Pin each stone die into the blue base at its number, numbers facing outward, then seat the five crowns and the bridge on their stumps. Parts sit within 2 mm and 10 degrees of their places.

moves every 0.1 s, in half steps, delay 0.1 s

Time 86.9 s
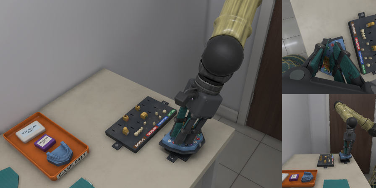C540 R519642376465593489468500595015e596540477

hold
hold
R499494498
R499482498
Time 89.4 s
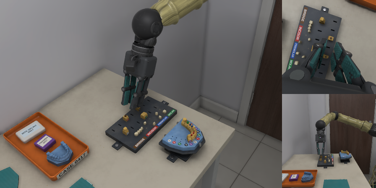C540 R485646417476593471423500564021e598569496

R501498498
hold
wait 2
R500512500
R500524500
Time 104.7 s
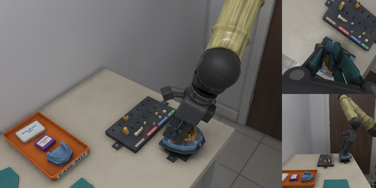C540 R514642380465593514536499593021e591523455

hold
R502494499
R502480499
R497468503500496500500
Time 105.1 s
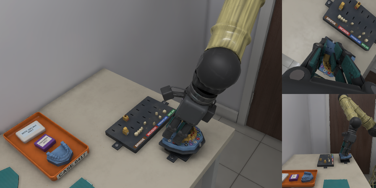C540 R514640380465593514536499593021e592522455

R486464508500486500500
R475470517500476500500e515520542
R463484524500468500500e509534551
R456496528500466500500e504542553
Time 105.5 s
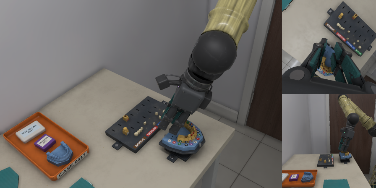C540 R509634383464593508520499598021e596526463

R456502528500464500500
R456500530500464500500
R456498530501464502500
R456498528501462502500
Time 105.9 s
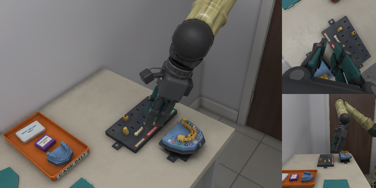C540 R499634390463593498493499600021e596535473

R458498528500462500500e497550544
R458500530500464500500
R458500530498464501500
R458498528499462502500
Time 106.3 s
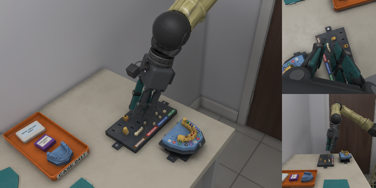C540 R490634396466593487465500594021e595546481

R458500530501464502500
R460504529501464502500
R463510526500462500500e485550521
R469520523500464500500e482550517
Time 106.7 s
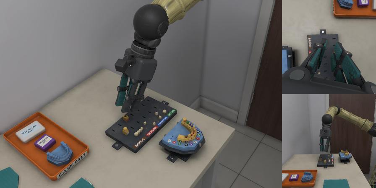C540 R481635403470593478440500580021e592556486

R475536517501466502500e481546513
R482544511501470502500
R489540507500478500500
R497530503500488500500
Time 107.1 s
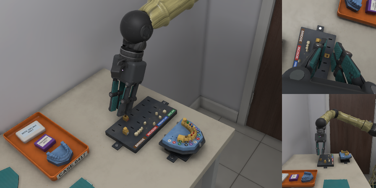C540 R477644406476593472424500565021e588564488

R498512501
hold
hold
hold
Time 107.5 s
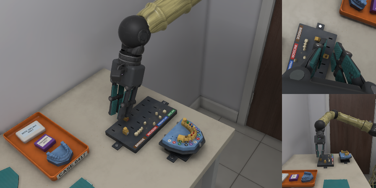C540 R477645406476593471423500564021e588565488

R502514499
R502526499
R500528500
R500520500
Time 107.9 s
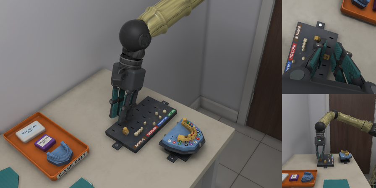C540 R477650406476593471423500564021e587566488

R500510500
hold
hold
hold
R501500498500500500488
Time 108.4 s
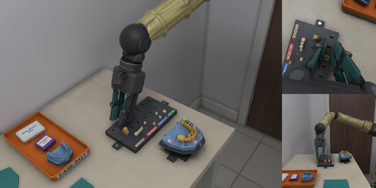C540 R477651406476593471423500564021e587566488

hold
hold
hold
R500498500500500500494
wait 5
R501484498e502502501
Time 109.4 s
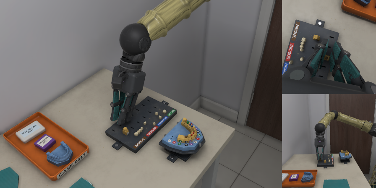C540 R477651406476593471423500564015e587566488

R501466498
R505450497500510500500
R510442491500522500500
R515440488502530499500e520456491
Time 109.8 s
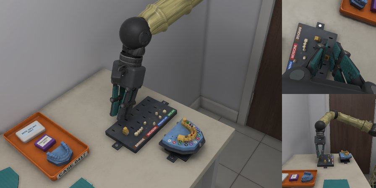C540 R477643406474593472427500568015e590562488

R519442485502536499500e519452487
R522456482500538500500
R527468478500536500500
R531480475500536500500
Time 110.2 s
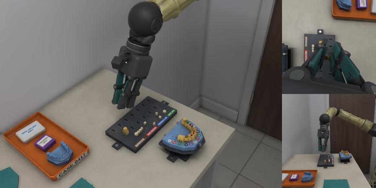C540 R482632402468593481447500585015e594551485

R532488473499538498500e510454475
R536496472499538498500e507456471
R538500471502538499500e506454467
R540500471502538499500
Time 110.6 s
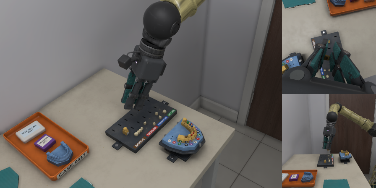C540 R489630397464593490473500596015e596541478

R539498469500536500500
R540500471500536500500
R540500471499538498500e499456457
R540500471499538498500e498458455
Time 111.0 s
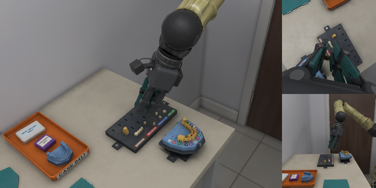C540 R498630390462593501501499600015e597531469

R540500471499538498500e497458451
R542500470500538500500e499458449
R540504471500536500500e497462449
R531518477500530500500
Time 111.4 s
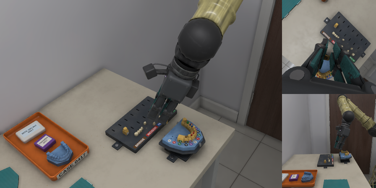C540 R507630384464593512530500595015e596522458

R521534486499522498500
R509536494499512498500
R501530498
R502516499
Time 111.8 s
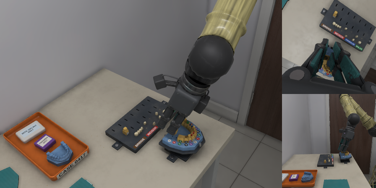C540 R510637382467593517543499590015e593520452

hold
hold
hold
hold
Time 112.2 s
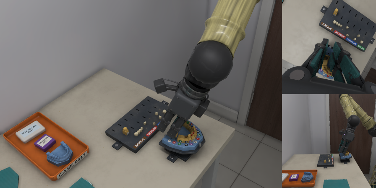C540 R511638382467593516543499590015e593520452

R501500498
R503502497e497504503
R504504499
R502506499
hold
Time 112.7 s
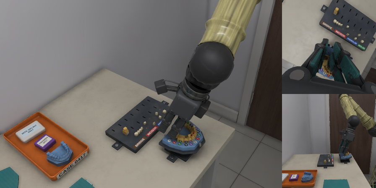C540 R511639381467593516543499590015e592520452

R500504500
R500508500
R500510500
R499510498
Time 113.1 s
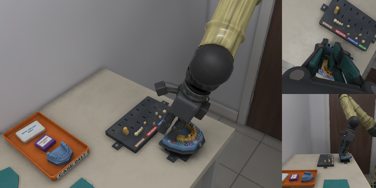C540 R511641381467593516543499590015e591521452

R499508498
R502506499
hold
hold
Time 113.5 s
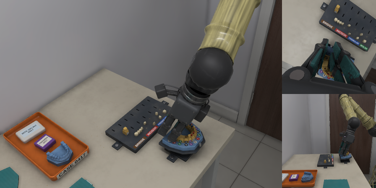C540 R511642381467593517543499590015e591521451

R500500500
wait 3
R500500500500500500510
R500500500500500500505
hold
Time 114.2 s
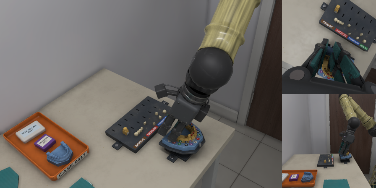C540 R511642381467593516543499590022e591521452

hold
R499498498
R499488498
R500476500
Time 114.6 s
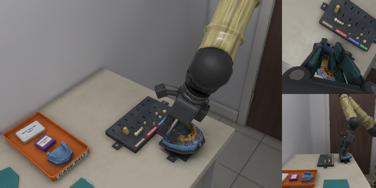C540 R511641381467593516543499590020e591520452

R496466501500492500500
R486466504500482500500
R475476507500474500500e507520535
R466490511500468500500e498530540
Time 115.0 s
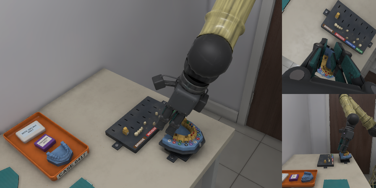C540 R508634382465593512532500595020e594522457

R462498512500466500500e494534539
R463500510501466502500e494536539
R463500510501464502500
R464500512500464500500
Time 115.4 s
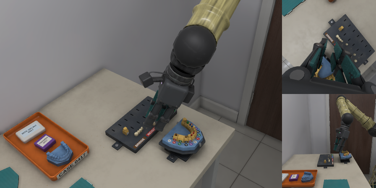C540 R500634385463593503505499600020e593529465

R464500512500466500500
R463500510500466500500
R463498510501464502500e491544536
R466498511499464502500
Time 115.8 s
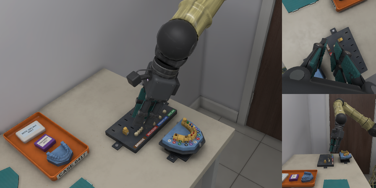C540 R492634387464593493479499598020e591538472

R466500513498466501500
R466500511500466500500
R467502509501464502500
R469506508501464502500
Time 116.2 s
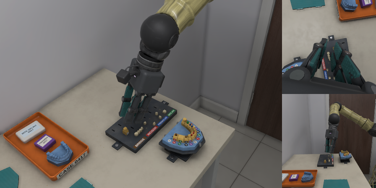C540 R484634390467593483454500589020e589546477

R471514510500464500500e482548519
R475522507500466500500e480550518
R481532505500468500500
R486536504500468500500
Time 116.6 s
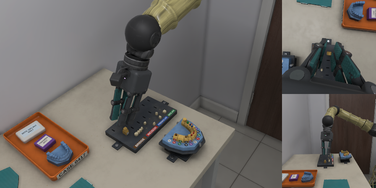C540 R479639392473593475432500573020e584556481

R492536502500476500500
R494528502499486502500
R498514499499492502500
hold
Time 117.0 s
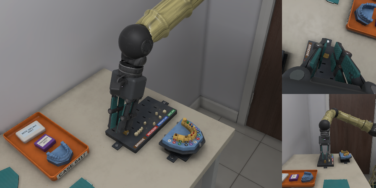C540 R477645392476593471423500564020e582562482

R499500498
hold
R502500499
R502510499
R500522500
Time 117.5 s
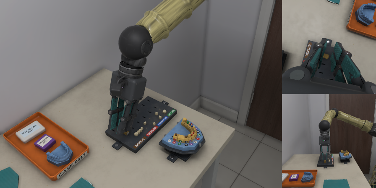C540 R478646392476593471423500564020e582562482

R499526498
R499522498
R500514500
Re496508501
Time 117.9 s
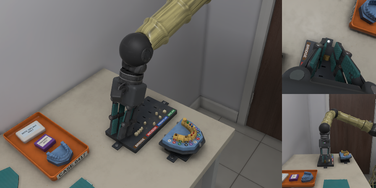C540 R477651392476593471423500564020e581563482

hold
hold
R501498498500500500489
hold
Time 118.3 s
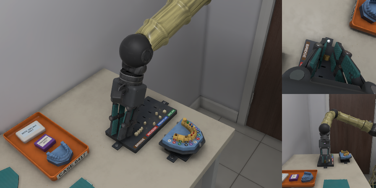C540 R477651392476593471423500564017e580564482

hold
hold
hold
R499498498500500500494
hold
R500500500
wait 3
R499484498
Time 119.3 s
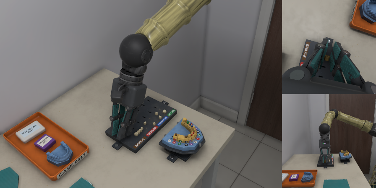C540 R477651392476593471423500564015e580564482

R501468498500502500500
R506454498500510500500
R510450497502520499500e517468495
R511450495502530499500
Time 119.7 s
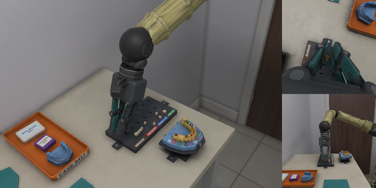C540 R478644392474593472426500568015e583559481

R513454495500534500500
R517458495500536500500
R519464495500536500500e521454484
R523474492500536500500e516458481
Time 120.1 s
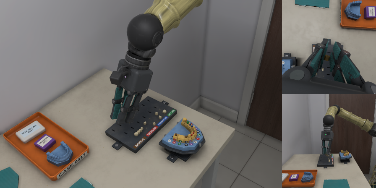C540 R481634391468593480446500584015e588548478

R525482491501536498500e515456477
R527488493501538498500e514456476
R529490490500538500500
R530494490500536500500
